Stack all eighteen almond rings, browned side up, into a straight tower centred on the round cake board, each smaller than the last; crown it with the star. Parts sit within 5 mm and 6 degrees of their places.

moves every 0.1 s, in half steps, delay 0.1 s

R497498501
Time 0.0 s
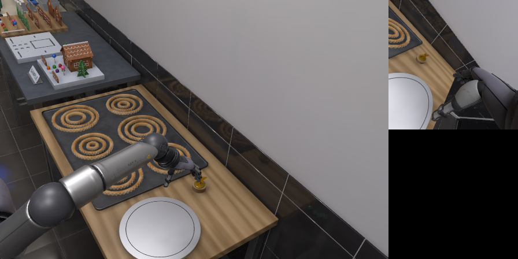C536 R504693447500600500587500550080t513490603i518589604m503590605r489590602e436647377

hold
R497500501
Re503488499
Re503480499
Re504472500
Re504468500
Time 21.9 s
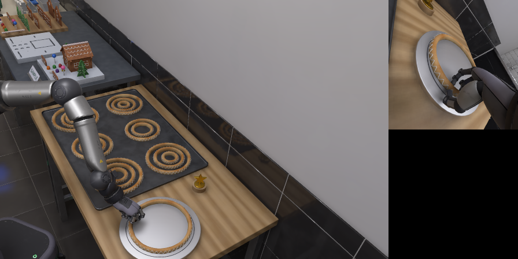C536 R465750451500600500596500473004t516528592i519551590m505538552r491537547e410651493

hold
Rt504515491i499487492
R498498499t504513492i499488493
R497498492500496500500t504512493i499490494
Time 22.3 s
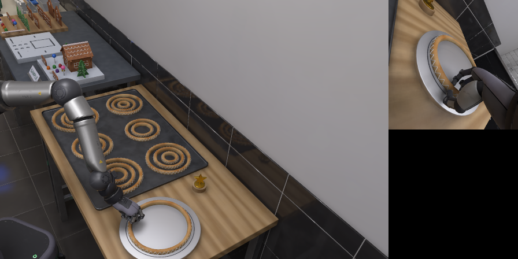C536 R465750451500600500596500474004t516528592i516551590m505538552r491537547e410651493

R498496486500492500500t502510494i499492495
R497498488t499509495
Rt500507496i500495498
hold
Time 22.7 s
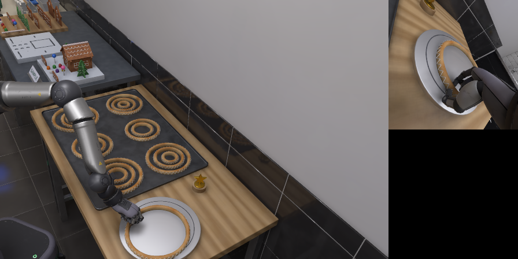C536 R465750449500600500597500477004t518528591i515552590m505538552r491537547e410652492

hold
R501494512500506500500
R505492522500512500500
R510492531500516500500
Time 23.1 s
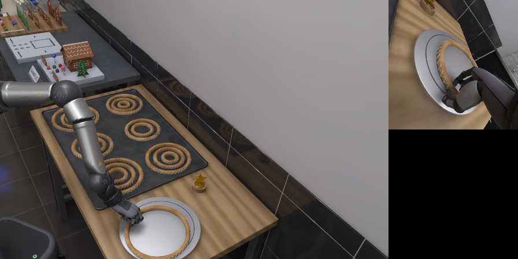C536 R465750449500600500597500476004t518528591i515552591m505538552r491537547e410652492

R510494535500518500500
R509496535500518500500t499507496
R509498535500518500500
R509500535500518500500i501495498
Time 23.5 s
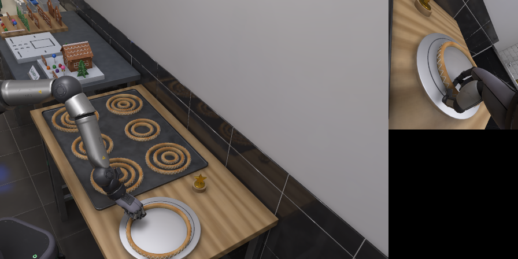C536 R467749454500600500594500466004t518529591i515552591m505538552r491537547e409650495

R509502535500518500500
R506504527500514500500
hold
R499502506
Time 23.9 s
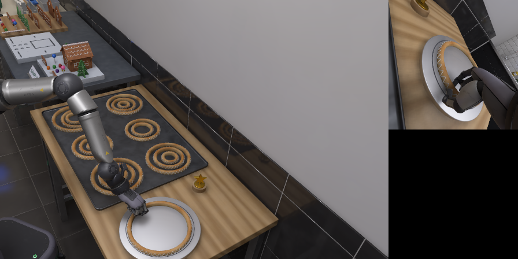C536 R468750459500600500591500458004t517529591i515552591m505538552r491537547e409649498

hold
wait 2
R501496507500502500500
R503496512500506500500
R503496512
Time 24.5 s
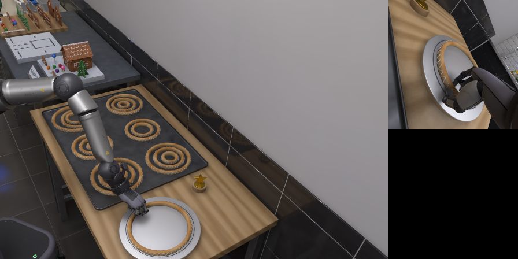C536 R468750459500600500590500457004t517529591i515552591m505538552r491537547e410650499

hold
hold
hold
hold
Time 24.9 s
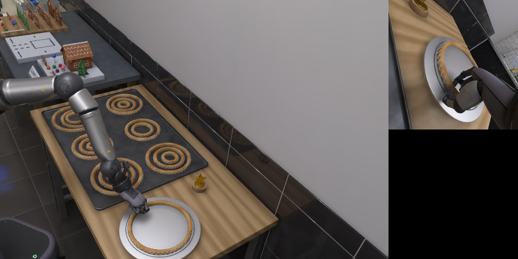C536 R469750461500600500589500455004t517529591i515552591m505538552r491537547e410649500

R497500501t499503498i500498499
R497502501t501500500i500499500
R497498501t500498500i500502500
R499492502t500497500i500503500
R499478502t500496500i500504500
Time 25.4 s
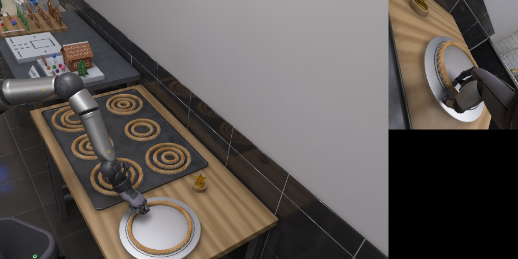C536 R469750461500600500589500455005t517528591i515553591m505538552r491537547e410650500

R497468501t499495500m500499504r500499503
R497470501t498496500m500498506r500498505
Ri499501500m500499507r500498505
Rm500500505r500499505
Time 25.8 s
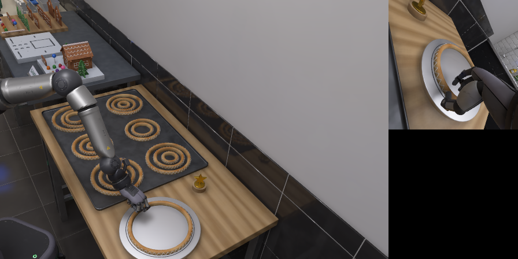C536 R469746461500600500589500455011t516523591i515556591m505536557r491535550e409646499

Rt499500499m500500504r500499504
Rt499500500
Rt499500500
R497496501t499495500i500504500
R495484506
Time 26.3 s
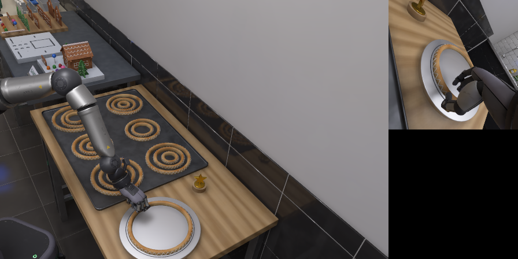C536 R469746461500600500589500455012t515522591i514557591m505536562r491534555e408645499

R492472514500498500500
R482468531500486500500
R472472549500472500500
R461482562500460500500
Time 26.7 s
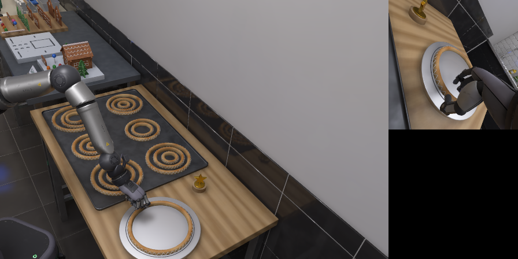C536 R468743463500600500590500456018t514518590i514561591m505536562r491534555e407642501

R458492569500452500500
R457496571500450500500
R457498571500448500500
R456498572500448500500
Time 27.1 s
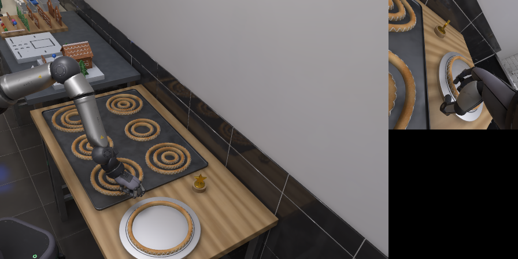C536 R462741472500600500598500479018t514517590i514561591m505536562r491534555e406639508

R456498572500448500500
R457498571502448501500
R459498571502448501500
R457500571502448501500
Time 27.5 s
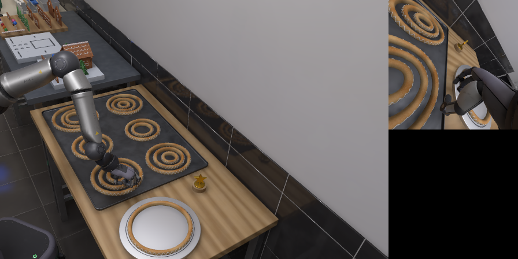C536 R456740484500600500600500507018t514517590i514561591m505536562r491534555e404637513

R457500571500448500500
R457498571500448500500
R457498571500448500500
R457498571502448501500
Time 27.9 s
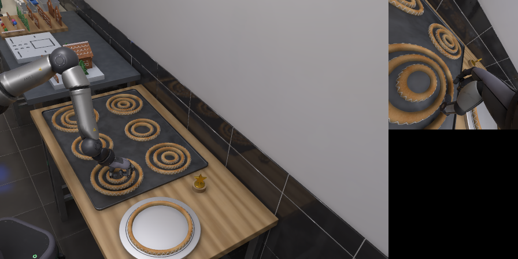C536 R449741495500600500593500536018t514517590i514561591m505536562r491534555e402636517

R457498571500448500500
R457498571500448500500
R458498573500448500500
R457498571500450500500
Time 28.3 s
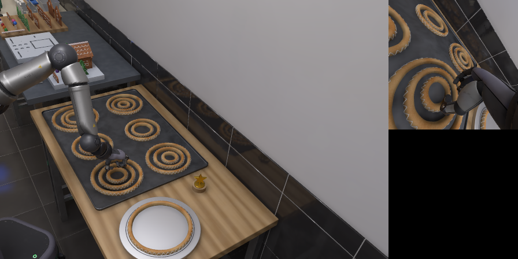C536 R443740506500600500580500561018t514517590i514561591m505536562r491534555e401634520

R457498571502450501500
R457498571502448501500
R457498571502448501500
R457500571500448500500
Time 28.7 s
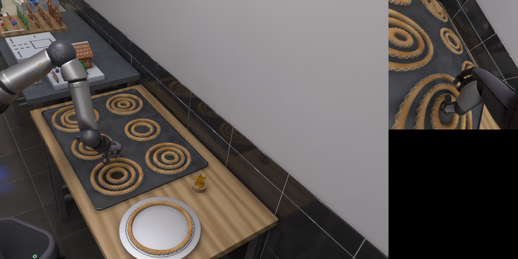C536 R436740517500600500560500580018t514517590i514561591m505536562r491534555e399633524

R457500571500448500500
R457498571500448500500
R457498571500448500500
R459498571500448500500
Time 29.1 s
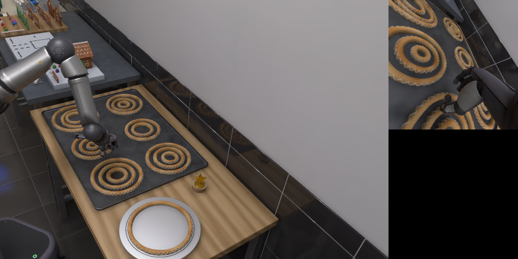C536 R429741529500600500534500594018t514517590i514561591m505536562r491534555e396632528

R459498571500448500500
R457498571500450500500e483500528
R457498571500450500500
R457498571500448500500
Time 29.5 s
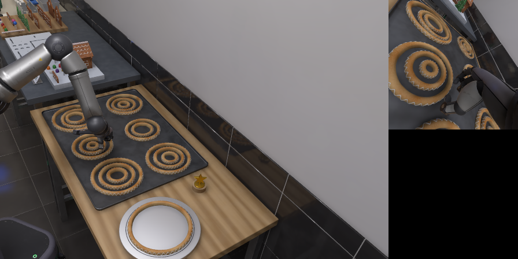C536 R423740540500600500506500600018t514517590i514561591m505536562r491534555e393632534

R457498571502448501500
R457498571502448501500
R458498569500448500500
R458498569500448500500
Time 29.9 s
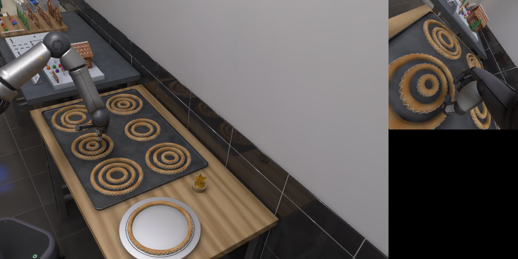C536 R417740551500600500478500598018t514517590i514561591m505536562r491534555e390633539

R457498571500448500500
R457498571500450500500
R455500570500450500500
R455502570500448500500
